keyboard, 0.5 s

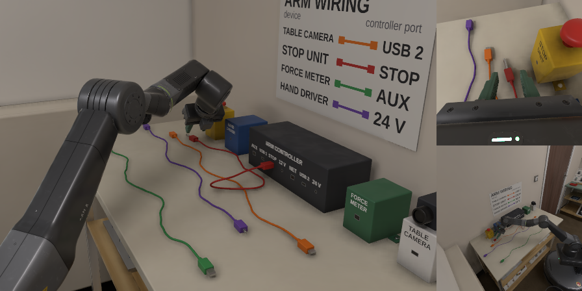R -68 424 1303, -26 68 68, 93 0 36, 40. Base. Camera 473, 0 35 94, 100 0 0

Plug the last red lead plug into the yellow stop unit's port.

> a1 f8 w4
